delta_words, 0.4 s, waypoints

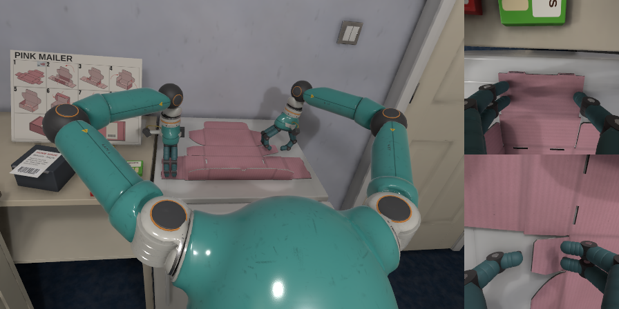R 224 606 972, -23 97 -8, -92 -24 -30, 46, tips 0 -32 129, 12 31 130, -12 31 130. L -134 608 833, 1 100 -1, -13 1 99, 90, tips 0 54 145, 12 -53 146, -12 -53 147. Base. Camera 627, 6 55 83, 99 -11 0

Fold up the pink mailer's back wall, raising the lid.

R left 2 down 16 away 2 tipaway 0 open 1t500500500i500500501m500501501 L right 1 down 9 near 1 tipaway 0 close 1t500500500i500500500m500500500 B500500500
